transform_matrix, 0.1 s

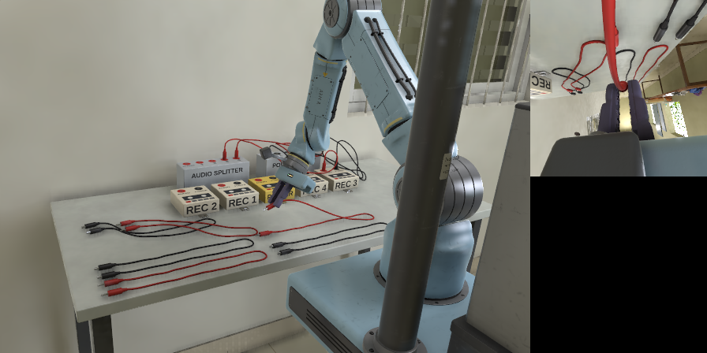R 467 71 90, -11 61 -78, -99 -16 1, 10. Base. Camera -408 621 519, 81 -48 -33, -50 -87 5
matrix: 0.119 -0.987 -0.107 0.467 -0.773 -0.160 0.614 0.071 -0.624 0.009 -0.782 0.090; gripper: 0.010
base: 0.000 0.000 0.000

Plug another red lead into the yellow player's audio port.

matrix: 0.265 -0.953 -0.148 0.495 -0.837 -0.303 0.456 0.059 -0.479 0.004 -0.878 0.118; gripper: 0.000
